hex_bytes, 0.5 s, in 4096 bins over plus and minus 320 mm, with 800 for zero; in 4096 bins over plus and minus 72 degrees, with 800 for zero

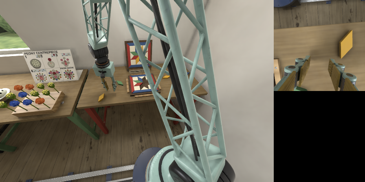R -227 571 545, -2 100 4, -100 -2 9, 51. Base. Camera 653, 0 75 67, 100 0 0

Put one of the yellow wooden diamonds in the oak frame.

9029D28908358256E4B51800800800
